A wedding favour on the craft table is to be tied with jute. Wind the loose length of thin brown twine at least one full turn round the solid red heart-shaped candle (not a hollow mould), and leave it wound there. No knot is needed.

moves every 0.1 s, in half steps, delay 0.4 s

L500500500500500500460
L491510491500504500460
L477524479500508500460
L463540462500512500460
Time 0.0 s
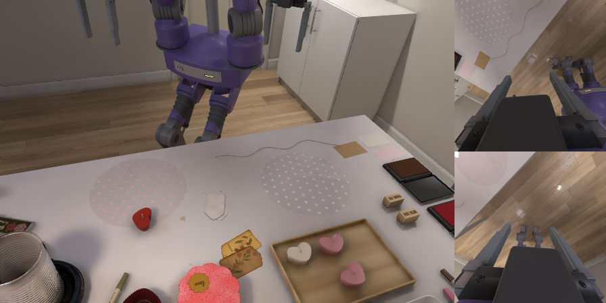C539 R423580457500600500410500544080e433535557 L539581463500600500410500544080e513516563

L451552451500516500500
L445560446500520500500
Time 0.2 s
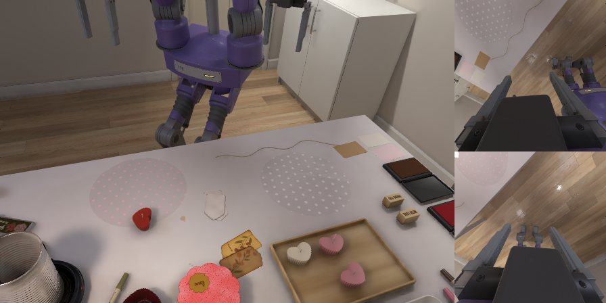C539 R423580457500600500410500544080e433535557 L539581462500600500410500545073e513516563

L445562446500520500500
L444562447500520500500
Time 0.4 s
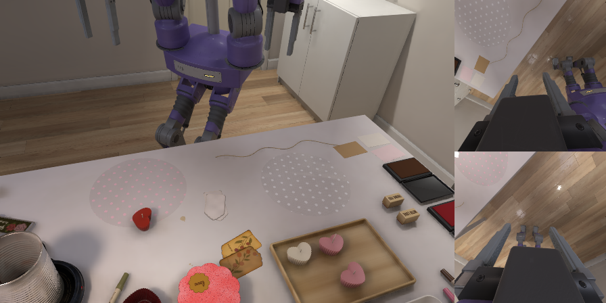C539 R423580457500600500410500544080e433535557 L536585460500600500412500548044e513516562

L446564448499520502500
L448566449499520502500
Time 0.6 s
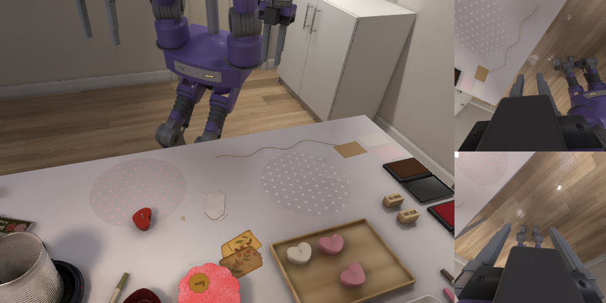C539 R423580457500600500410500544080e433535557 L530591454500600500416500554026e514516558

L448566449500520500500
L450568450500520500500
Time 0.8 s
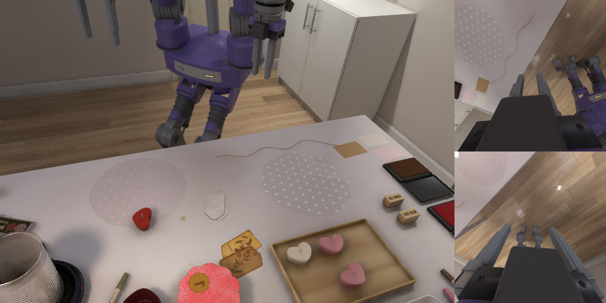C539 R423580457500600500410500544080e433535557 L524597448500600500420500560026e515518552

L451570451500520500500
L454574455499520502500
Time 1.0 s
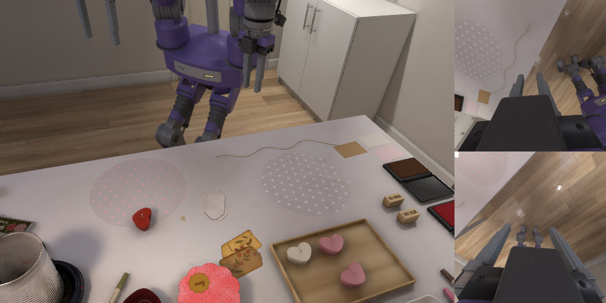C539 R423580457500600500410500544080e433535557 L518605442500600500425500566026e515519546

L456576459499520502500
L464574465500518500500
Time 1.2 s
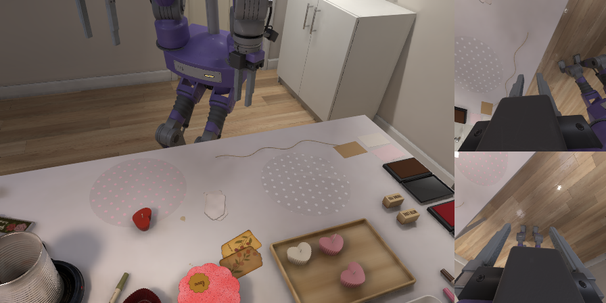C539 R423580457500600500410500544080e433535557 L513612437500600500430500571026e514522539

L475568475500516500500
L483554484500512500500
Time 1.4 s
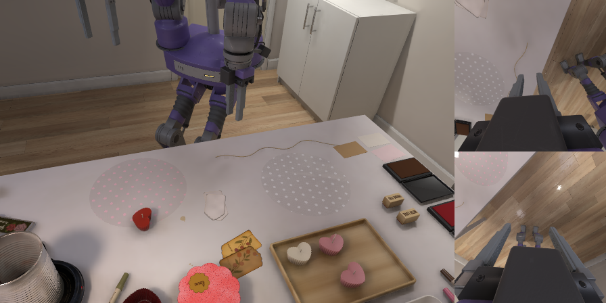C539 R423580457500600500410500544080e433535557 L508620432500600500435500576026e513526532

L493538492498508499500
L499522497498506499500
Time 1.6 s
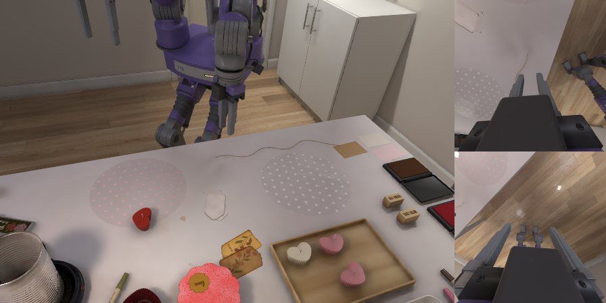C539 R423580457500600500410500544080e433535557 L503628427500600500441500581026e512529526

L500510500
hold
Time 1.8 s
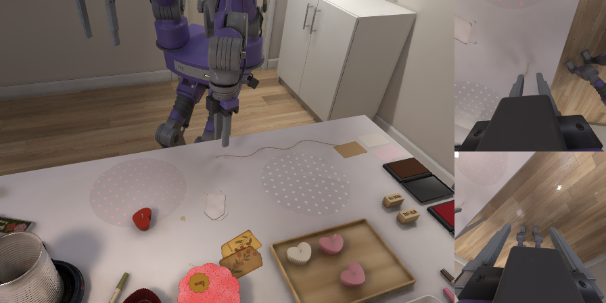C539 R423580457500600500410500544080e433535557 L501635425500600501446500584026e510533521

hold
hold
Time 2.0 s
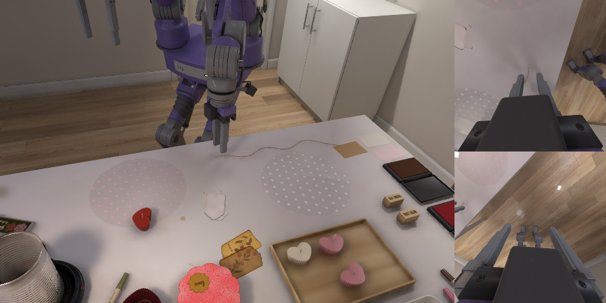C539 R423580457500600500410500544080e433535557 L500639424501600500448500585026e510535519

L500502500
L500506500
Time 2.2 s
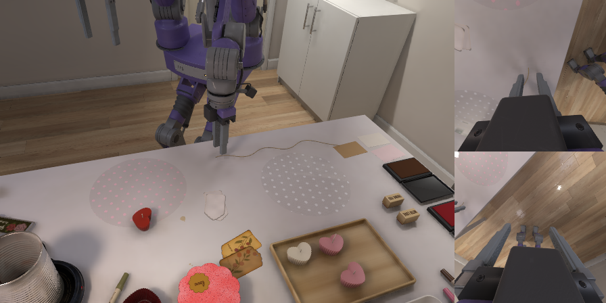C539 R423580457500600500410500544080e433535557 L500640424501600500449500586026e510535518

L501508498501500503500
L501510498
L501510498
L498510499
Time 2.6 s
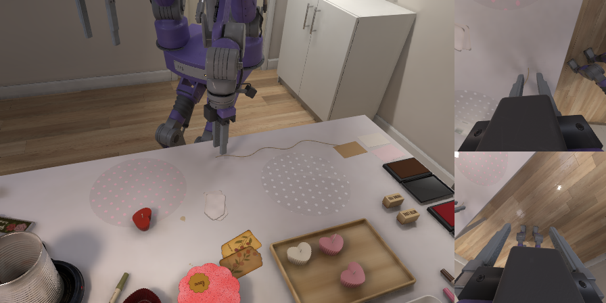C539 R423580457500600500410500544080e433535557 L500640424501600500449500586026e510535518

L498510499
L500508500
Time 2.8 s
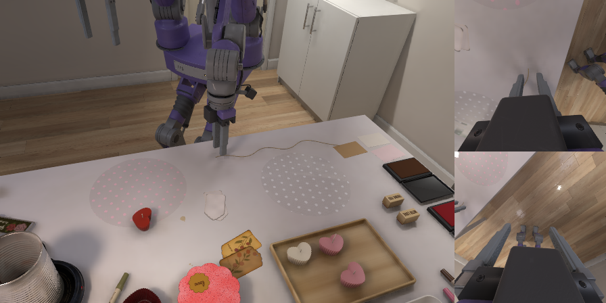C539 R423580457500600500410500544080e433535557 L500641424500600500449500586026e510536518

L500508500
L500508500
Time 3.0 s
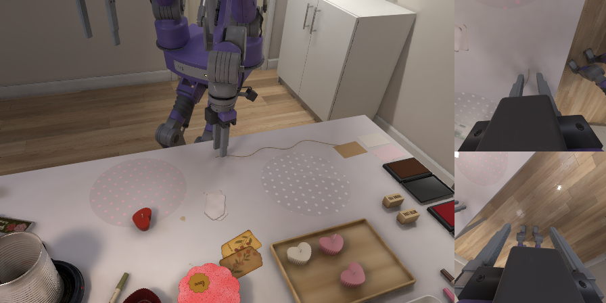C539 R423580457500600500410500544080e433535557 L500642424499600500449500586026e510536517

L500508500
L500506500
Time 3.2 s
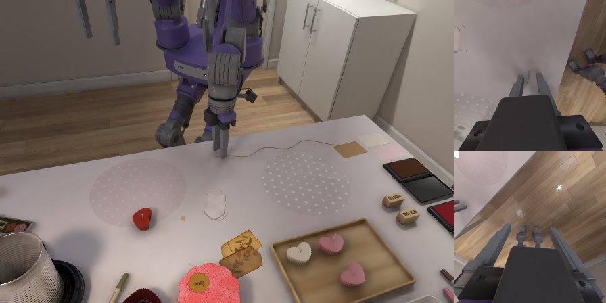C539 R423580457500600500410500544080e433535557 L500643424499600500449500586026e510537517

L500506500
L500508500
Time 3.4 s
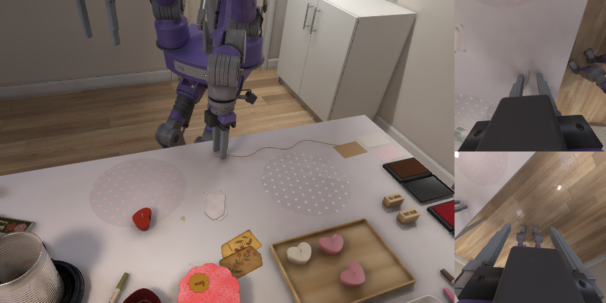C539 R423580457500600500410500544080e433535557 L500644424499600500449500586026e510537517

L500500500
hold
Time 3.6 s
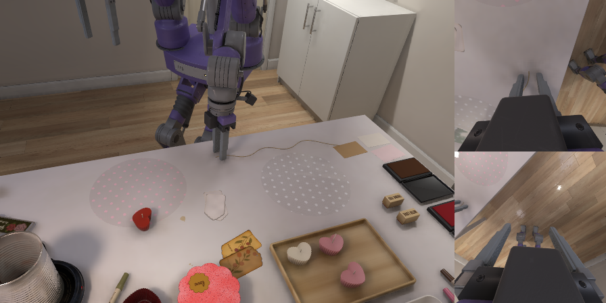C539 R423580457500600500410500544080e433535557 L500644424499600500449500586026e510537516

hold
hold
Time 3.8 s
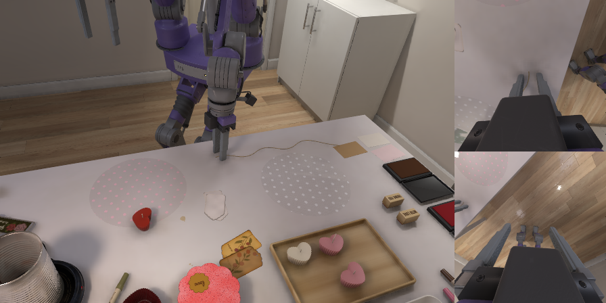C539 R423580457500600500410500544080e433535557 L500645424499600500449500586026e510537516

hold
hold
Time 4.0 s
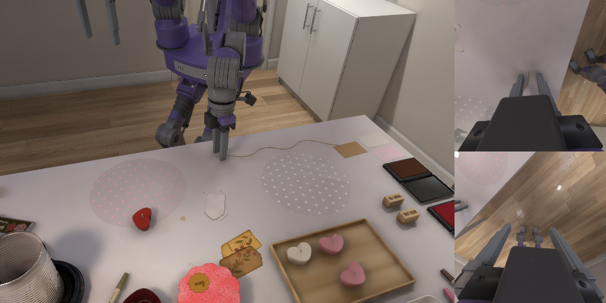C539 R423580457500600500410500544080e433535557 L500645424500600500449500586026e510537516

L500500500500500500474
hold
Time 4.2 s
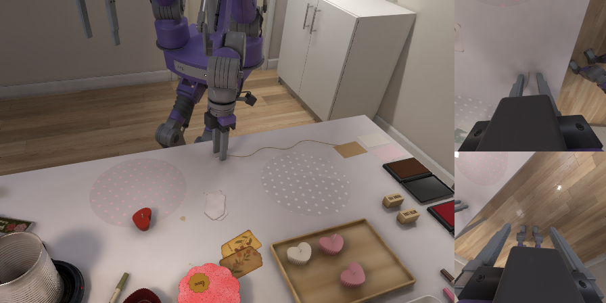C539 R423580457500600500410500544080e433535557 L500645424499600500449500586026e510537516

hold
hold
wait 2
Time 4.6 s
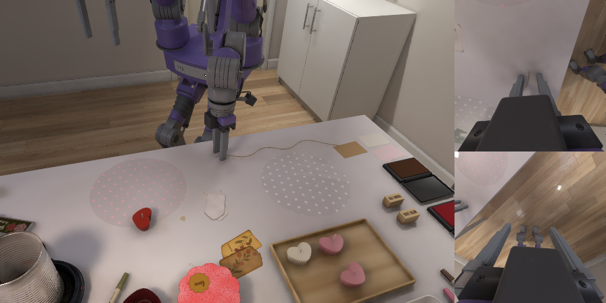C539 R423580457500600500410500544080e433535557 L500645424499600500449500586026e510537516

L498498499
L493486492499498502500
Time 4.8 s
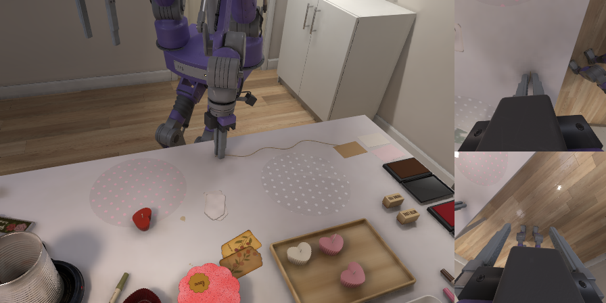C539 R423580457500600500410500544080e433535557 L500645424499600500449500586001e510537516

L482474483495494504500
L465476468488488510500
L452486454482484513500
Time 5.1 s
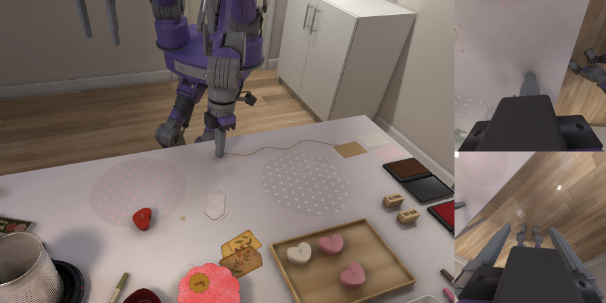C539 R423580457500600500410500544080e433535557 L500645424499600500449500586000e510537516

L443494445477480517500
L438496442476478519500
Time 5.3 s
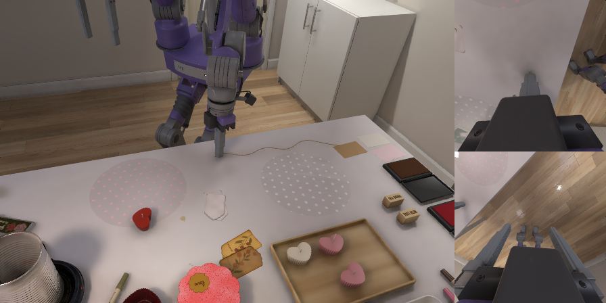C539 R423580457500600500410500544080e433535557 L500643423499600500448500586000e510537516

L436498441474478518500
L436500441474478518500
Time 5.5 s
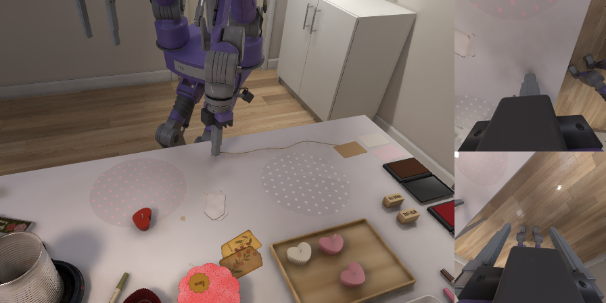C539 R423580457500600500410500544080e433535557 L496641420496600496445501583000e509537517

L436502441473478520500
L439504440473478520500
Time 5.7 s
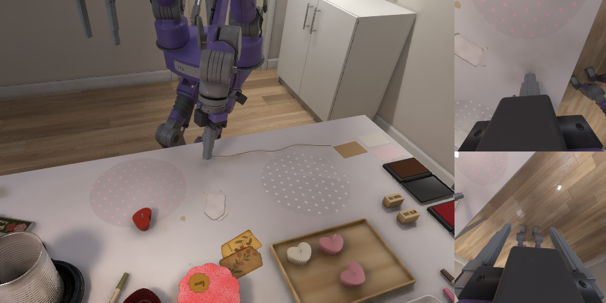C539 R423580457500600500410500544080e433535557 L490640414491599487439504579000e508537516

L436504441475478521500
L435502443475478521500
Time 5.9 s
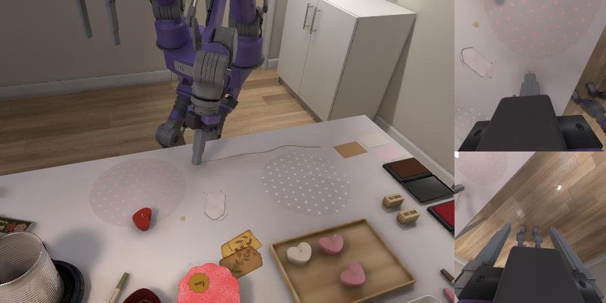C539 R423580457500600500410500544080e433535557 L483640408486596478432507573000e507538516

L434504442474478518500
L435504443474476518500
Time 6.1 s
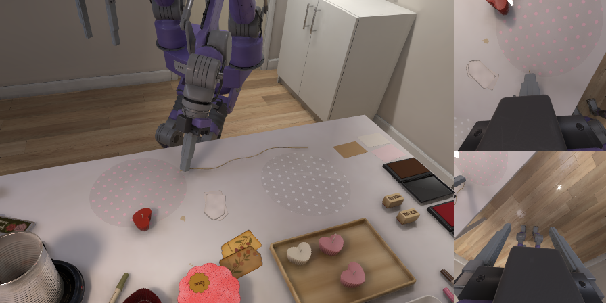C539 R423580457500600500410500544080e433535557 L477640401481593467426509566000e506540514

L432504445473476520500
L433504448474478518500
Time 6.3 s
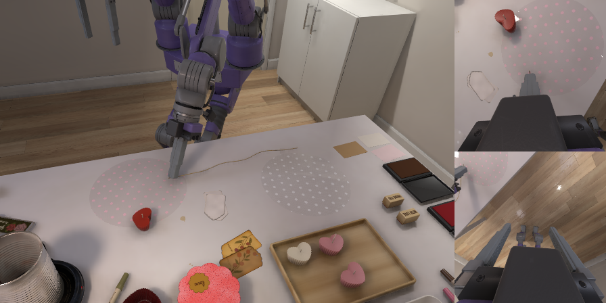C539 R423580457500600500410500544080e433535557 L470640395478588457420508559000e504542513

L440502452477480517500
L451500456481484515500
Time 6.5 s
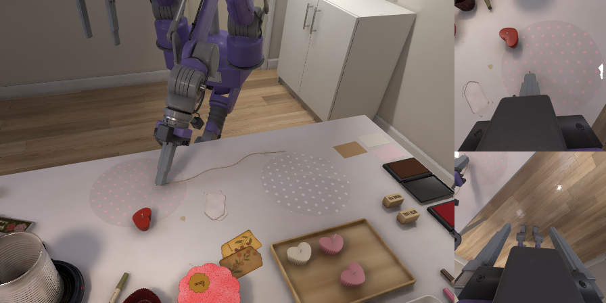C539 R423580457500600500410500544080e433535557 L463641389476582448415508551000e501545511

L468500462485488510500
L484500471489490508500
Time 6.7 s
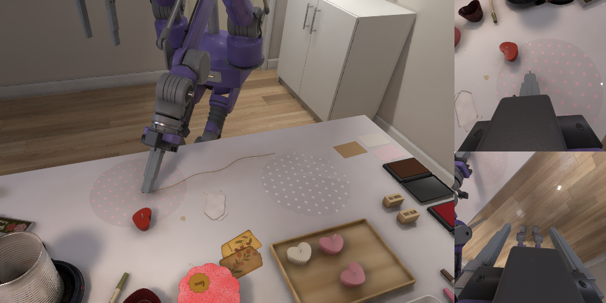C539 R423580457500600500410500544080e433535557 L456641383476574438410506543000e498548509

L492500485
hold
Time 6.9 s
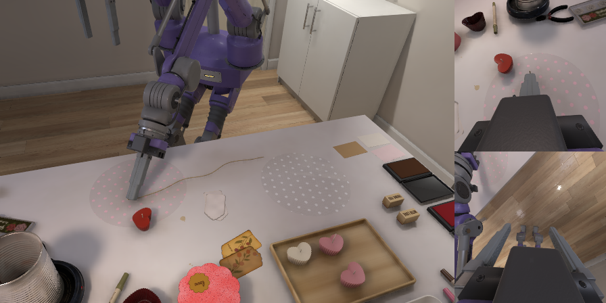C539 R423580457500600500410500544080e433535557 L449641377476567430406503535000e495552507

L500500500
hold
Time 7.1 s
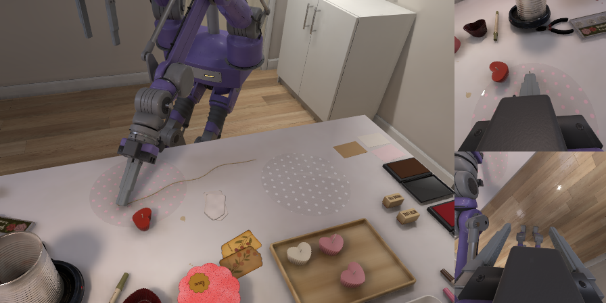C539 R423580457500600500410500544080e433535557 L445641373477562425405501531000e493556505

hold
hold
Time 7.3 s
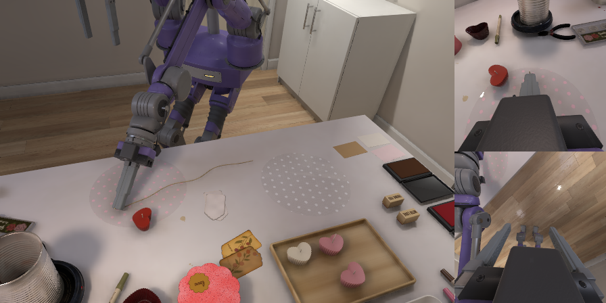C539 R423580457500600500410500544080e433535557 L444641371478560423404500528000e492558504

L498500487
L495500472
L496500457499500502500
L499500447
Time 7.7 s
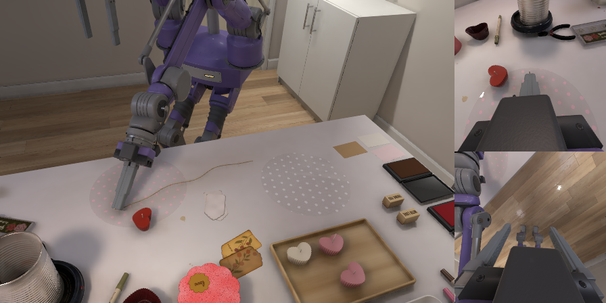C539 R423580457500600500410500544080e433535557 L444641371478560423404500528000e492558504

L508500438
L518500437
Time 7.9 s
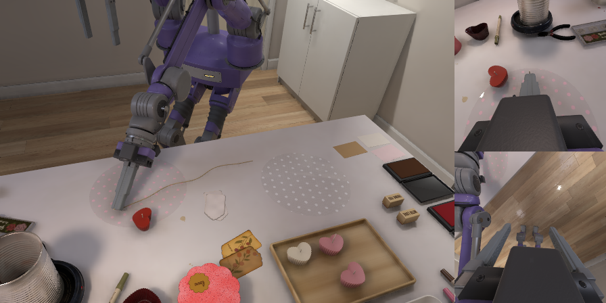C539 R423580457500600500410500544080e433535557 L444641370478560423404500528000e492559504

L532500440
L544498447
